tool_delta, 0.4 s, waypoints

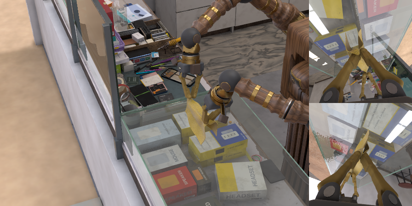R 79 1125 1515, -3 93 -38, 90 18 39, 2. L 129 1130 1378, -30 92 24, -90 -19 -39, 1. Camera 1365, -3 61 79, 100 5 0

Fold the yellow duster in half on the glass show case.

R489495487538500487498 L499500478463500513499
